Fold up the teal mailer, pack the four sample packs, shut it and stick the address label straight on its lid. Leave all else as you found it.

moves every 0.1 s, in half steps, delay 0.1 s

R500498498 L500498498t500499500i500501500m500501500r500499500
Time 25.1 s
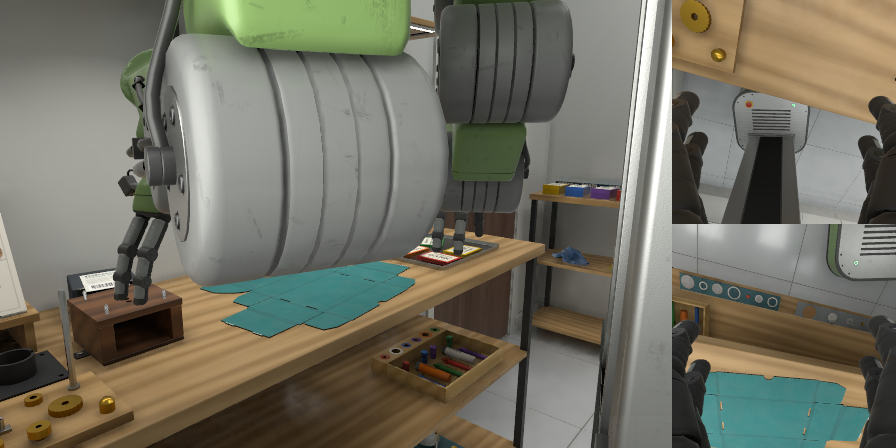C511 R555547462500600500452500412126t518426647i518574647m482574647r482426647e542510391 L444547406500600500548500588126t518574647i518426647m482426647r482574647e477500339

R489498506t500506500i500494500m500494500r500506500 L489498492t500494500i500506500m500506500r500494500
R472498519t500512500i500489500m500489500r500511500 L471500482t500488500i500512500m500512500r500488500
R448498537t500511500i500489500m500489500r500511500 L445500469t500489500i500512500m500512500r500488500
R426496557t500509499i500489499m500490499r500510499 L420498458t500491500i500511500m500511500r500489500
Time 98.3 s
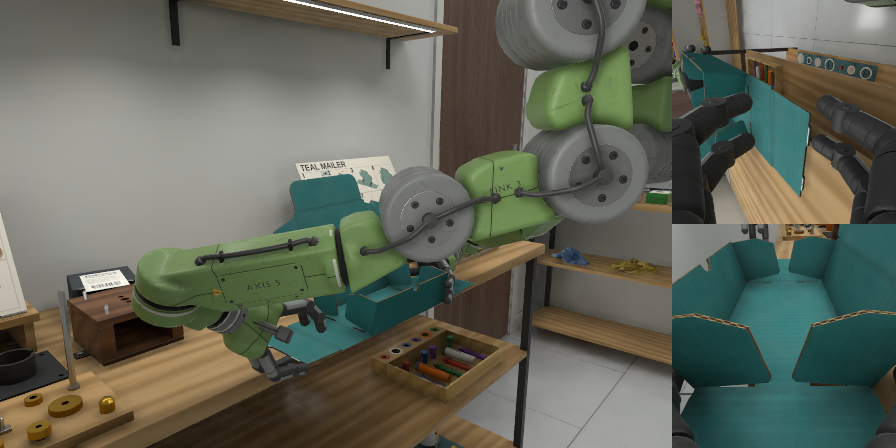C511 R537582500434524429427500568126t518402629i518596632m482595633r482407634e610530485 L486578420556558560460582458049t518533647i518467647m482467647r482533646e525520380

Rt500505504i500495503m500494504r500508505
R500498498t500516511i500486509m500484509r500520510
R499498496t500524514i500473513m500471513r500533513
R497498493t500530513i500457515m500456513r500545511
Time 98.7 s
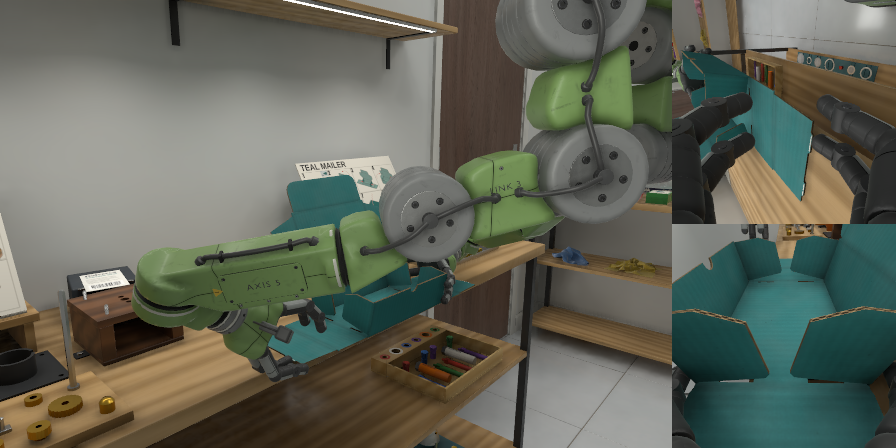C511 R537582500434524429427500568126t518414637i518586639m482582641r482421642e610530484 L486578420556558560460582458049t518533647i518467647m482467647r482533647e525520380

Rt500526508i500457511m500455509r500545507
R498498498500498500500i500464508m500454507r500549506
Rt500510503i500475507m500467507r500536507
Rt500502501i500487505m500479507r500525507
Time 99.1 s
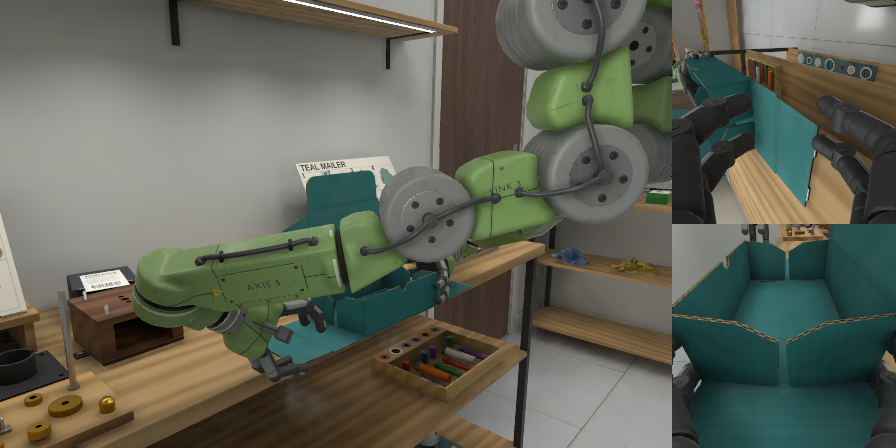C511 R536582499434524429427500568126t518423641i518577643m482577643r482422642e609530484 L486578420556558560460582458049t518533647i518467647m482467647r482533646e525520380

R503500496t500495498i500500501m500490504r500513505
Rt500489495i500509496m500499501r500504502
Rt500489495i500511495m500501500r500503501
Rt500497498i500499500r500506502
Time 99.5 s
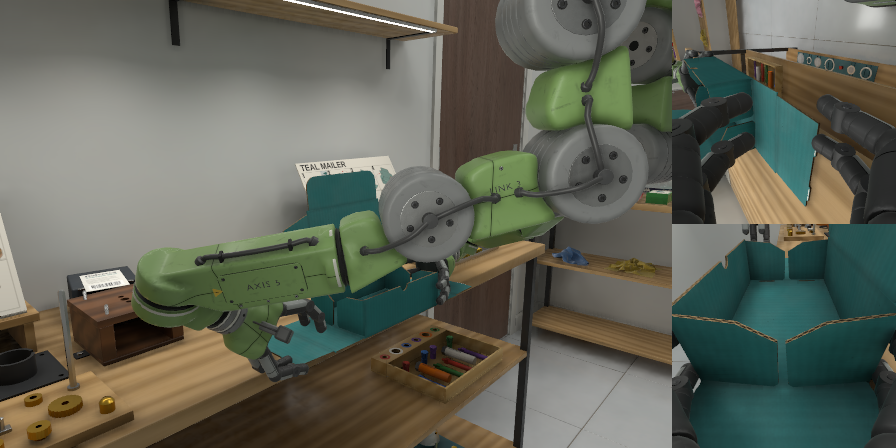C511 R536582499434524429427500568126t518413637i518584640m482580642r482420641e610530484 L486578420556558560460582458049t518533647i518467647m482467647r482533646e525520380

Rt500511505i500480508m500482506r500523507
Rt500525509i500457511m500460508r500544508
Rt500526508i500458509m500454508r500549506
Rt500519505i500462507m500460507r500546507
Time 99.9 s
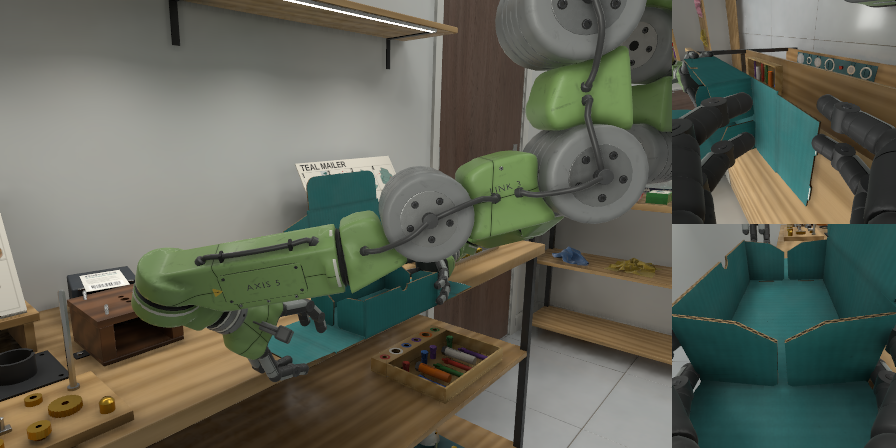C511 R536582499434524429427500568126t518422641i518576643m482576643r482421642e610530484 L486578420556558560460582458049t518533647i518467647m482467647r482533646e525520380

Rt500511503i500475506m500473506r500534507
R500500500t500503501i500487504m500486504r500522506 L502500500
Rt500497499i500496502m500495502r500513504 L502500502
Rt500495498i500501500m500499500r500509503
Rt500495498i500503499m500502500r500507503
Rt500495498i500503499m500502499r500505502
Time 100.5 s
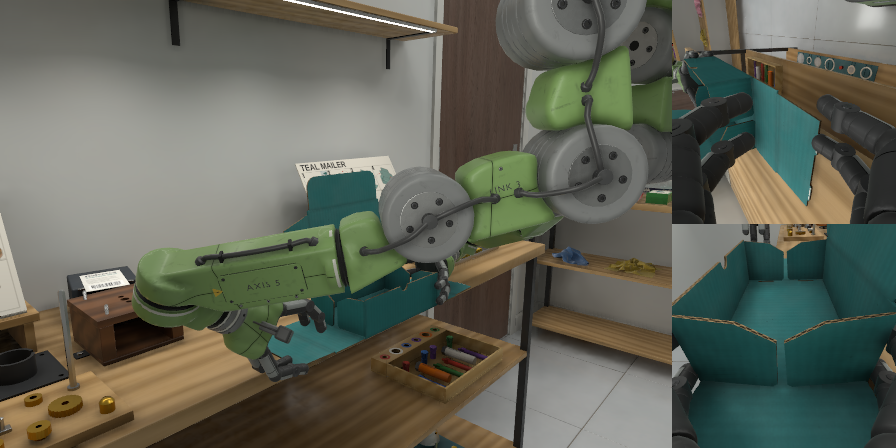C511 R536582499434524429426500568126t518417639i518579642m482579642r482420641e609530485 L486579420556558560460582458049t518533647i518467647m482467647r482533646e525520380

Rt501500500i500496502m500496502r500510504
Rt500513505i500477507m500476507r500528507
Rt500525508i500457509m500457508r500547507
Rt500523506i500458507m500456507r500549506
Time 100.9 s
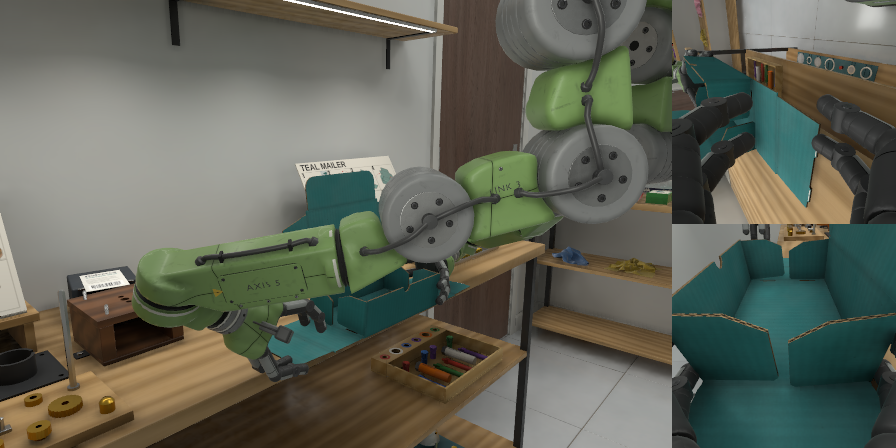C511 R536582499434524429427500568126t519421641i518577643m482577643r482421641e609530485 L486579420556558560460582458049t518533647i518467647m482467647r482533647e525520380

Rt500514504i500468507m500466507r500541507 L500498502
Rt500506502i500481506m500479506r500529507 L497494518497500504500
Rt500499500i500493503m500491504r500518506 L491490539493502507500
Rt500492497i500504499m500502500r500507503 L486486564486502511500
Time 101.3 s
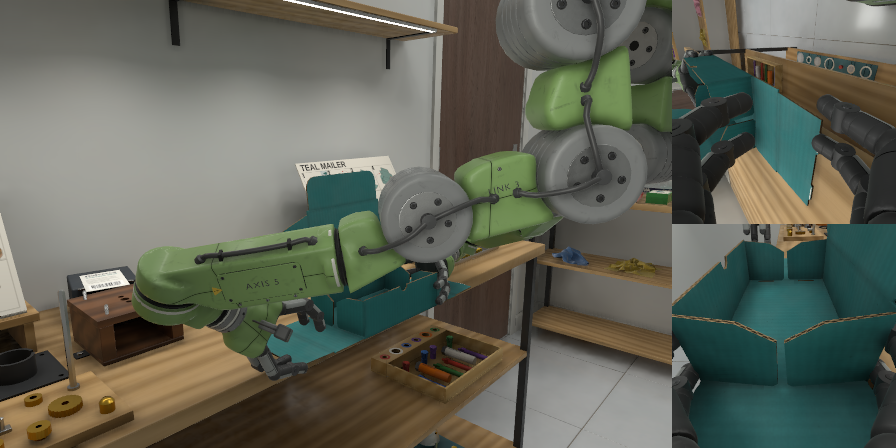C511 R536582499434524429427500568126t519421640i518576643m482577643r482421641e609530484 L484578424555560558458580456049t518533647i518467647m482467647r482533646e525520382

Rt500490495i500507497m500505498r500504502 L481484580482502517500
Rt500492496i500507497m500505497r500501500 L484496572485500515500
Ri500505497m500504497r500500499 L490510553490500512500
Rt500504503i500494502m500495502r500506503 L496520534494500509500
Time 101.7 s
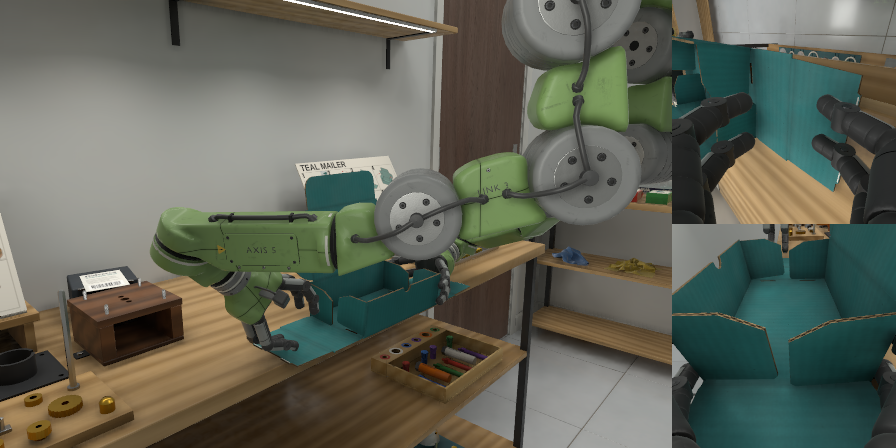C511 R536583499434524429426500568126t519412636i518585640m482583640r482420641e609530484 L481577438550571550451571449049t518533647i518467647m482467647r482533646e524522388

R500498498t500507505r500507505 L498522520497498506500
Rm500495503 L500516512497498504500
Rt500503502i500497502r500507504 L502510509
L503508505
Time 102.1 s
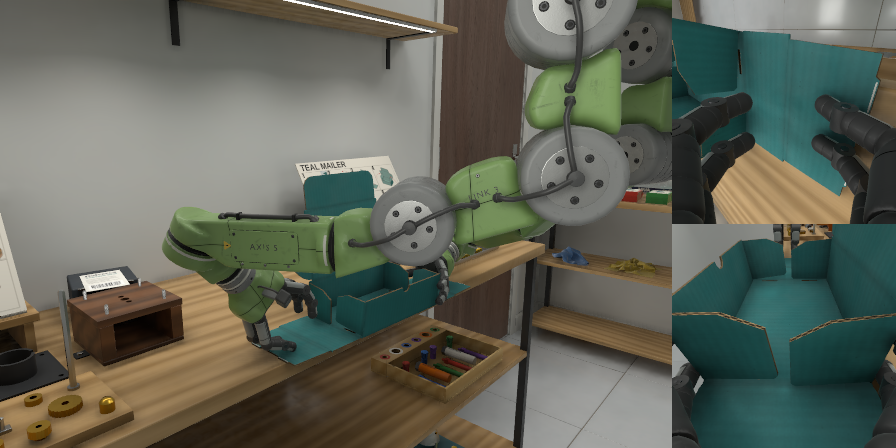C511 R536582499434524429426500568126t519416639i518581641m482582641r482421643e609530485 L480581442547574548448567447047t518530646i518467647m482467647r482531646e524524390

Rm500496502 L504508501500500500500t500504501
R496500497i500497501 Lr500503501
R495500495t499500500 Lt500506501
R493498493 Lt500507501r500504501
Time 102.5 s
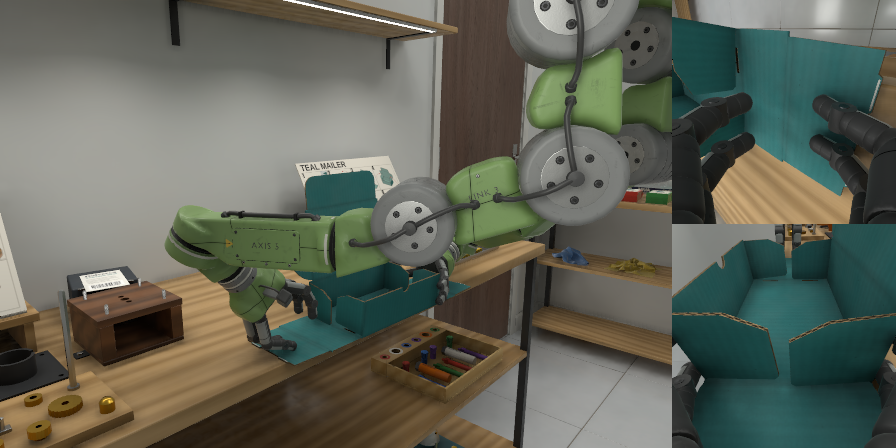C511 R536582499434524429426500568126t519415639i518582641m482582641r482421643e609530485 L480581443546575548448566446046t519529646i518467647m482467647r482531646e524524390

R492498488 Lr500505501
R489500486t501500500 Lt500508501
R489500486i500497502 Lr500505501
R492500490r500507503 L504508499t499508501r500505501
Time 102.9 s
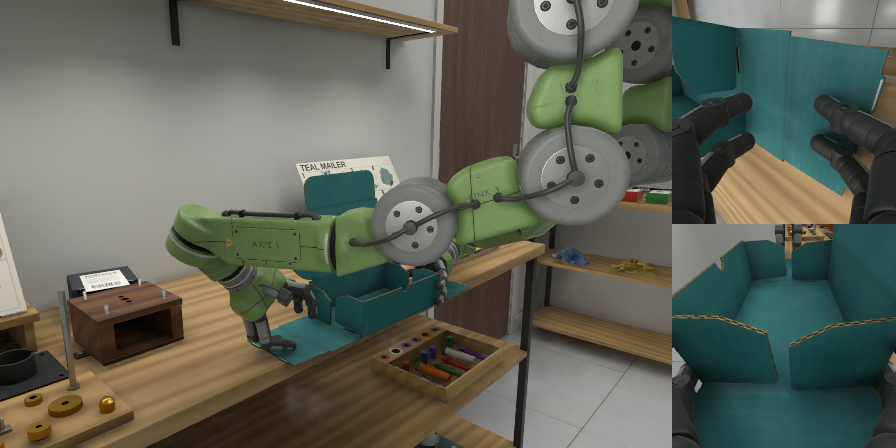C511 R535582498434524429426500568126t518414639i518583640m482582641r482419642e609530483 L480581443546575548448566446048t519531646i518467647m482467647r482532646e524524390

R493500493i500495503r500507503
Ri500494503
R495500493r500508503 Lt499508502
hold
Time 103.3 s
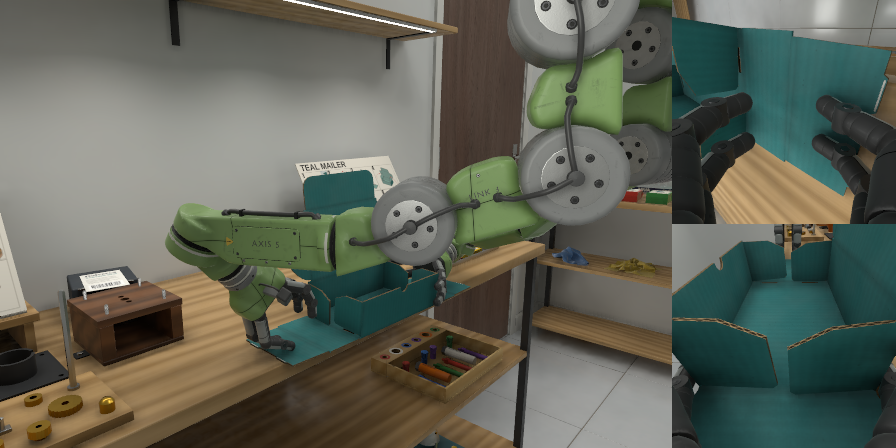C511 R534582497434524429427500568126t519414639i518583640m482582641r482419642e609530483 L480581443546575547448566446049t518532646i518467647m482467647r482533647e524524390

Ri500494503
Rt500504502i500487506m500490504r500515506 Lt500508502r500504501
Rt500515506i500469509m500472508r500534509
Rt500528509i500448509m500451508r500555508
Rt500532508i500448507m500448506r500558507 Lt500508502
Rt500521506i500463507m500462507r500546508 L507508497t500509502
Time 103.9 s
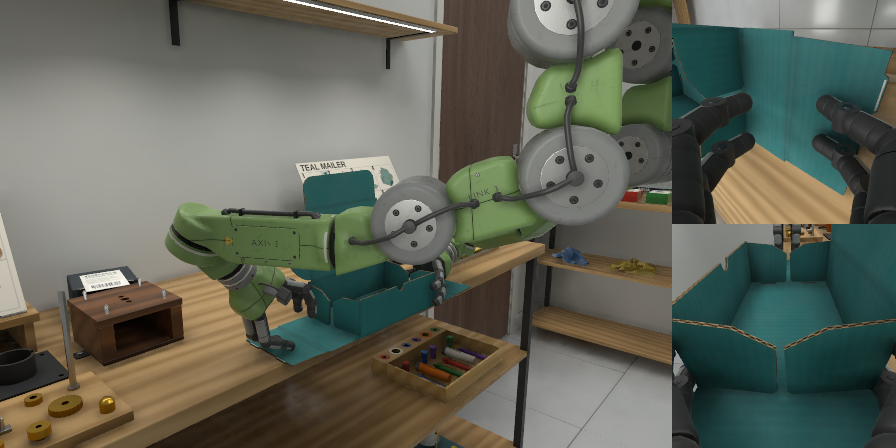C511 R534582498434524429427500568126t519422642i518576642m482577643r482420642e609530483 L480581443546575547448566446049t518532646i518467647m482467647r482533647e524524390

Rt500513505i500476507m500474507r500533509 L506496489505500495500r500504500
Rt500505502i500488505m500486505r500521507 L505484472508500491500
Rt500500501i500496503m500494503r500513506 L505482444512500488500r500500499
Rt500498499i500500501m500498501r500509504 L508484418517500485500t500501500r500497500
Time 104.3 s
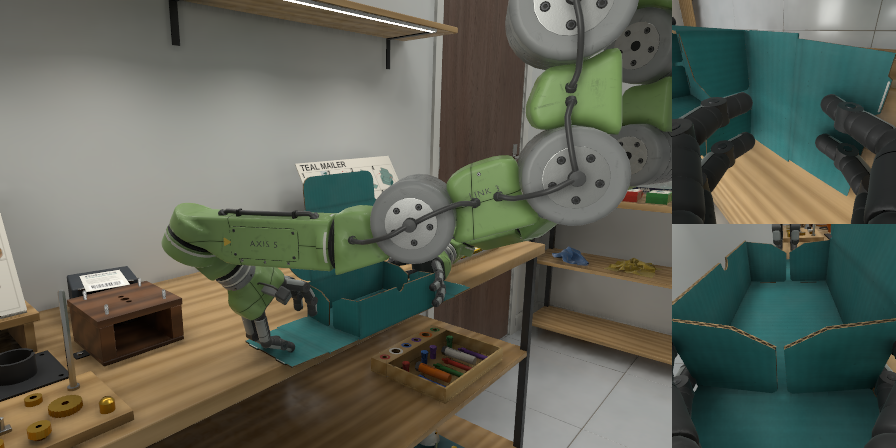C511 R533583497434524429427500568126t519421642i518578642m482578643r482420642e609530483 L480579439549572549450569448056t518540648i518467647m482467647r482537647e524522388

Rt500496498i500501500m500501500r500506503 L510496406517500485500t500494499r500497500
Rt500499500i500497502m500498501r500509504 L509506408515500485500t500493498
Rt500505502i500488505m500489504r500517506 L506508428512500488500
Rt500514505i500477508m500477507r500529508 L503506452508502491500t500497499
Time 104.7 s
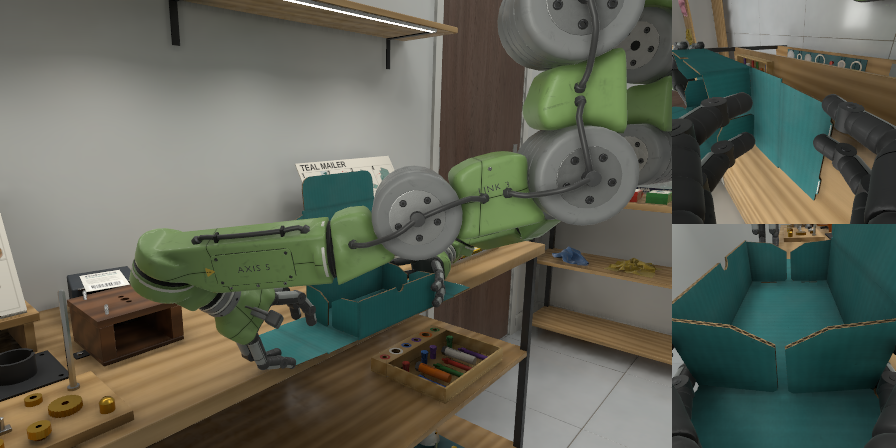C511 R534582496434524429426500568126t519418641i518581641m482580642r482419642e609530483 L482578421555560558458580457051t518535647i518467647m482467647r482534647e521519381

Rt500515505i500474508m500474507r500532509 L505504476t500499500
Rt500514504i500473507m500472507r500535508
Rt500507503i500484506m500482506r500525508
Rt500502501i500492504m500490504r500517506
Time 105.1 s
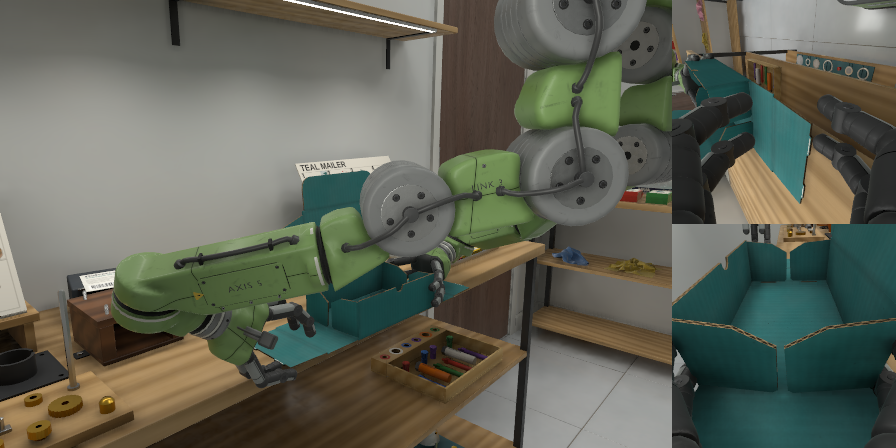C511 R533582497434524429427500568126t519422642i518577642m482578643r482420642e609530483 L482579417557557559460582459050t518533647i518467647m482467647r482534647e519518379

Rt500499500i500498502m500496502r500512505
Rt500497498i500501500m500499500r500508503
Rt500499500i500499501r500504502
Rt500501501m500499501r500501500
Rt500501501i500498501m500500501r500499500
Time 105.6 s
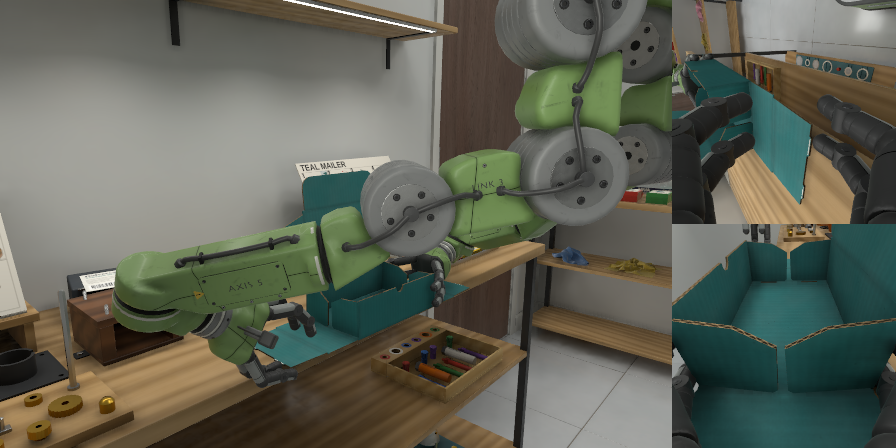C511 R534582497434524429426500568126t519419641i518582641m482580642r482419642e609530483 L482579417557557559460582459050t518533647i518467647m482467647r482534647e519518380

Rt500500499i500499501m500501501r500499499
Rt500499499i500500501r500498499
Rt500497498i500501501m500502500r500498498
Rt500495497i500502500m500504498r500495496
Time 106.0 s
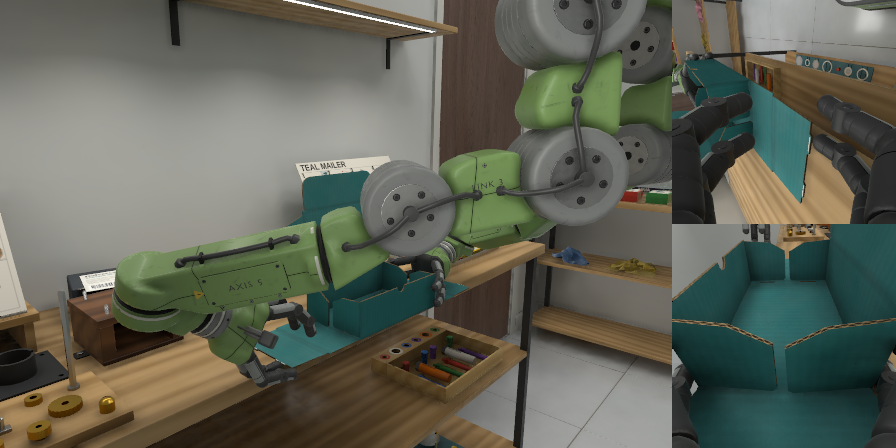C511 R534583497434524429427500568126t519416639i518585641m482583642r482416640e609530483 L482579417557557559460582459050t518533647i518467647m482467647r482534647e519518380

Rt500497499i500499501m500499501r500499500
Rt500503502i500492503m500492503r500506503
Rt500510505i500485506m500483506r500515507
Rt500519508i500473509m500471508r500527510
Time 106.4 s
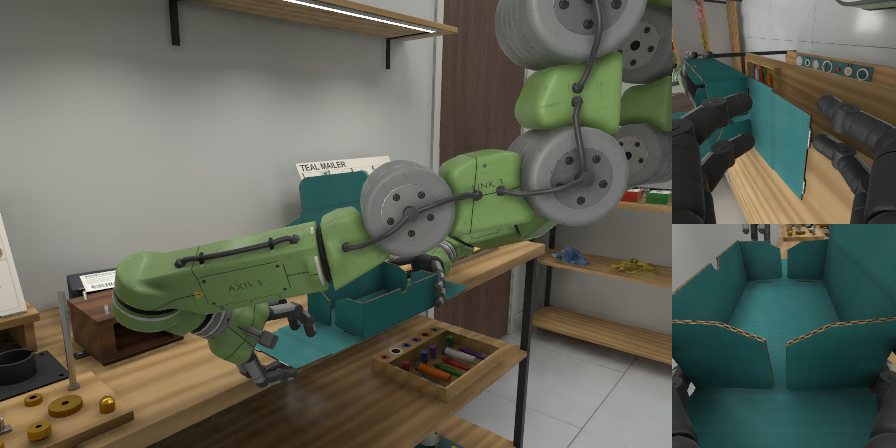C511 R534583497434524429427500568126t519416640i518581642m482578644r482417640e609530483 L482579417557557559460582459050t518533647i518467647m482467647r482534647e519518380

Rt500528509i500459509m500456508r500544510
Rt500526508i500461508m500456507r500546510
Rt500519507i500473507m500466507r500535509
Rt500511504i500486505m500478506r500523508
Rt500506503i500494503m500486505r500515506
Rt500503501i500499501m500492503r500509504
Rt500501501i500501500m500495502r500506503
Rt499500500i500502499m500497501r500504502
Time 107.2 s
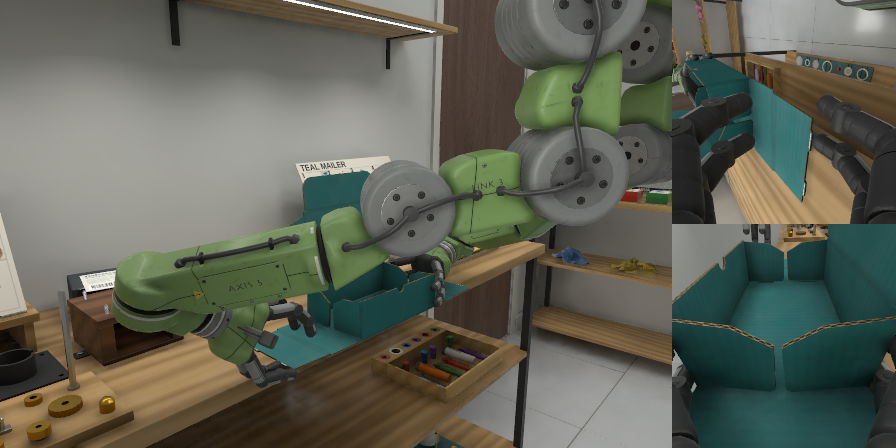C511 R534583497434524429426500568126t519418641i518580642m482577644r482417641e609530483 L482579417557557559460582459050t518533647i518467647m482467647r482534647e519518380

R502498500
R504498503t500505502i500495502m500491504r500510504 L500502498
R505498507t500509504i500487505m500483506r500517506 L500506498500498500500
R508498512t500513505i500480507m500475507r500524508 L500510498
R510498514502498500500t500514505i500478507m500472507r500527508 L500514498
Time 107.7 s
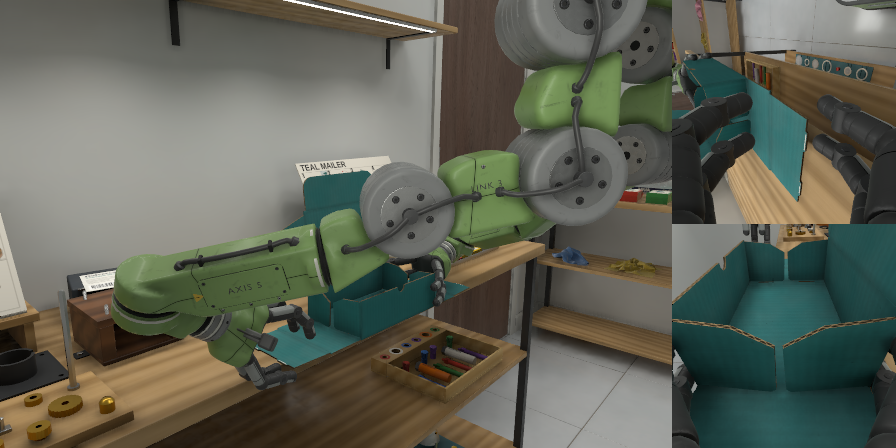C511 R534582498434524429426500568126t518420642i518577643m482577644r482418641e609530484 L482580416557557559461582458050t518533647i518467647m482467647r482534647e519519379

R510500514t500509504i500487505m500480506r500518507 L500516498
R510500514500498500500t500505503i500495503m500488505r500511505 L501514496500498500500
R508500510500498500500t500502501i500500501m500492503r500507503 L503510496
R505498505t500501500i500502500m500495502r500505502 L502506498
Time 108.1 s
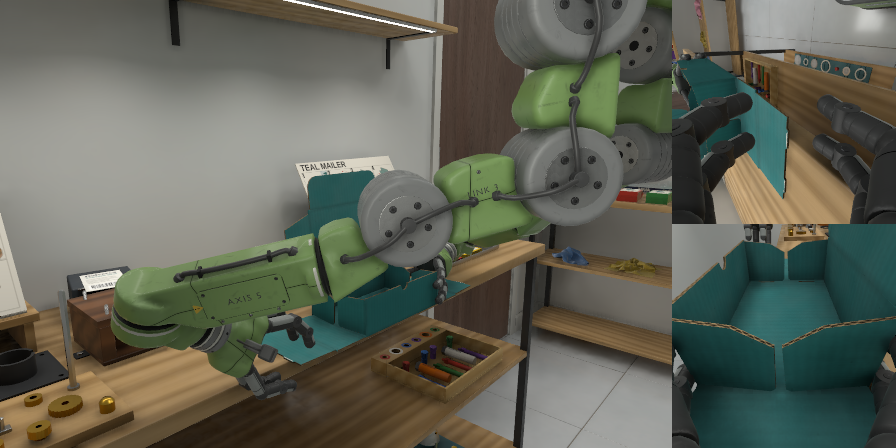C511 R536583501435524428425500567126t518419642i518579643m482577644r482418641e608529487 L481583416557557559461582458050t518533647i518467647m482467647r482534647e519521379

Rt500503501i500497501m500491503r500508503
R502498500t500505502i500494502m500489504r500510504
Rt500507503i500489504m500485505r500514506
Rt500510504i500486505m500480506r500519507
Rt500513505i500482506m500475507r500524508 L507502505
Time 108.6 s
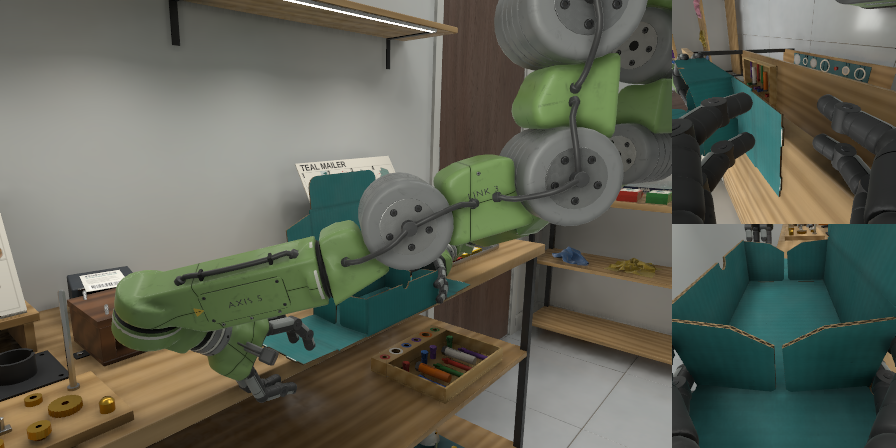C511 R536582501435524428425500567126t518419641i518577643m482577644r482418641e608529488 L482584416556557560461582458050t518533647i518467647m482467647r482534647e519522379

Rt500509504i500489505m500481506r500517507 L521508520
Rt500505502i500496502m500488504r500510504 L536512535
Rt500502501i500501500m500493503r500506503 L542508545
Rt500501500i500502499m500495502r500504502 L543496543e544516513
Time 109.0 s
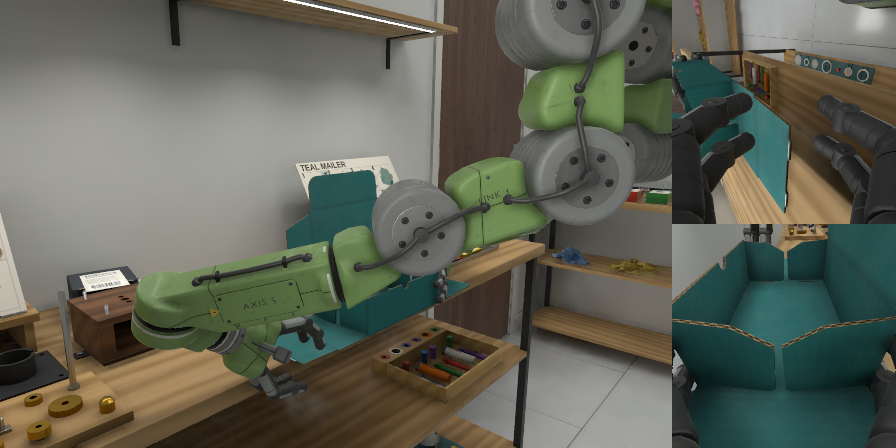C511 R536582501435524428425500567126t518419641i518578643m482577644r482417641e608529488 L487586423556557559461582458050t518533647i518467647m482467647r482534647e525524381

Rt501500500i500502499m500497501r500503501 L536478535
Rt500503501i500498501m500492503r500508503 L523458527502500498500
Rt500508504i500489505m500483506r500515506 L508442522507498495500
Rt500515506i500479507m500473507r500525508 L496430522512494492500
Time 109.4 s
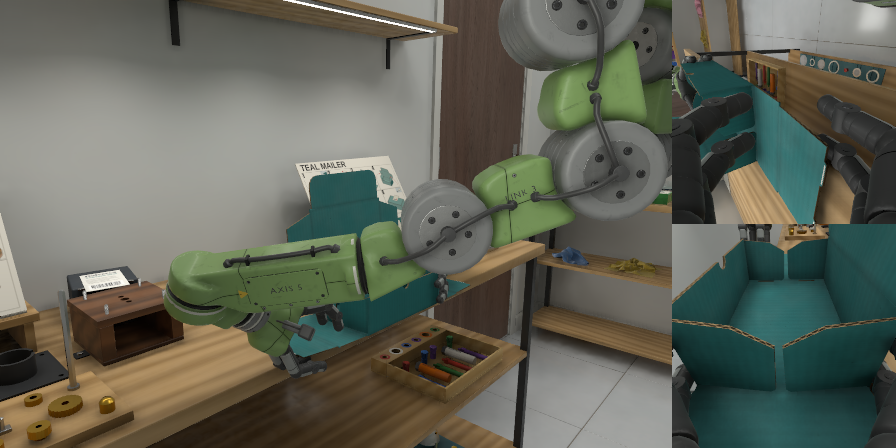C511 R536582501435524428425500567126t519419641i518580642m482577644r482418641e608529488 L492578429556556561462583459050t518533647i518467647m482467647r482534647e531522383

Rt500518507i500473508m500467508r500530509 L489426526514492489500
Rt500513505i500481506m500474507r500523508 L489428535519492483500r500498499
Rt500508503i500491504m500482506r500515506 L498432540525492478500e483482505
Rt500504502i500497502m500489504r500509504 L509438547529494475500r500496499e491498506
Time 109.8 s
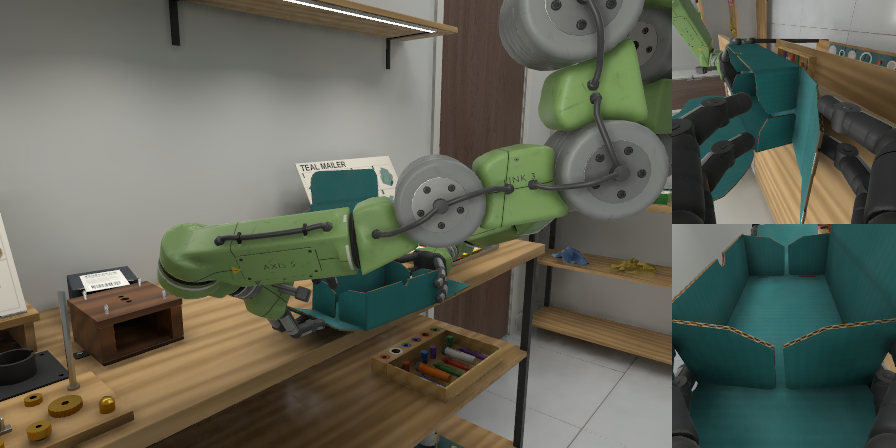C511 R536582502435524428426500567126t519420642i518579642m482577644r482419642e608529487 L491561438558538572476592470050t519533647i518467647m482467647r482535646e528516383

Rt500501501i500499501m500492503r500505502 L523450549535494474500e501510506
Rt500504502i500493504m500486505r500509504 L533462549538496473500r500497500e507520507
Rt500507503i500489505m500482506r500512505e497498504 L538474546534500474500r500499500e508526510
Rr500511505 L540486544529502477500r500501501
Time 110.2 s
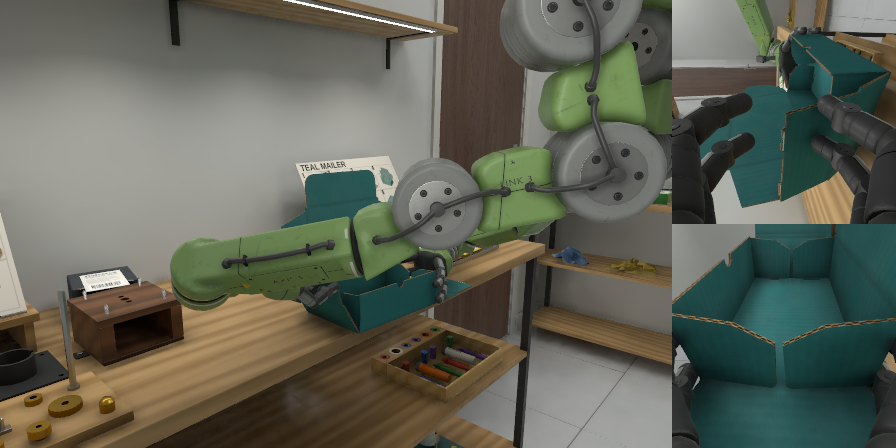C511 R536582501435524428426500567126t519419642i518579643m482577644r482418642e608529487 L498553448562509578495600493050t519533647i518467647m482467647r482532646e529519385

Rt500506502i500492503m500486505r500511504 L543494543526504481500
Rt500504502i500496502m500489504r500508503 L538506538524506482500r500501500
Rt500502501i499500500m500493503r500504502 L528524526517506487500
Rt500501500i500502499m500495502r500502501 L512538510510504492500
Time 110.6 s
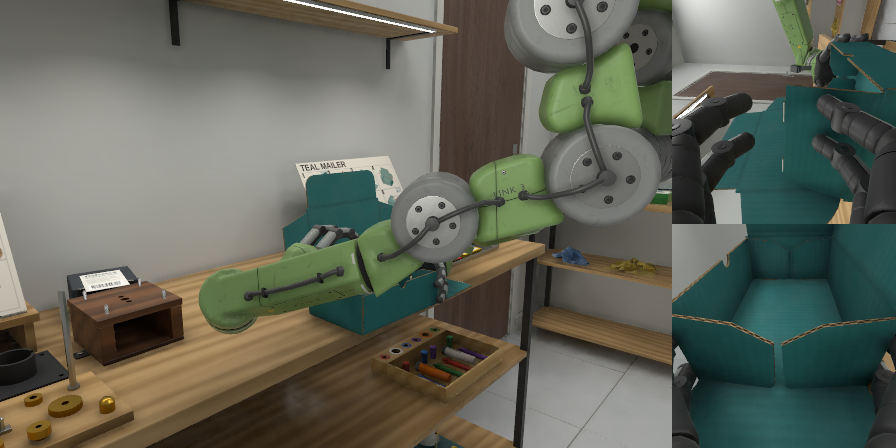C511 R536582502435524428425500567126t519418641i518579643m482577644r482418641e608529487 L504554455565491576506600506048t519531646i518467647m482467647r482533647e529523388

L495548493505504497500
Rt500505502i500495502m500489504r500509504 L487552483500506502500
Rt500508503i500490504m500485505r500513505 L490546486493506507500t500507501
Rt500511504i500486505m500480506r500517506 L499534494485504513500t500509502i500499500m500499500r500503501
